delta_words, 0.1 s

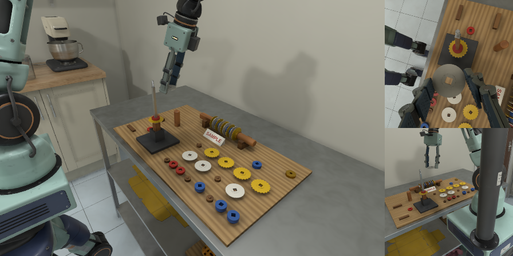R -73 231 683, -29 95 10, 34 0 94, 55. Base. Camera 510, 0 50 86, 100 -1 0

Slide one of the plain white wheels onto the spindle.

R left 30 up 22 away 30 ccw 1 close 8 B500500500
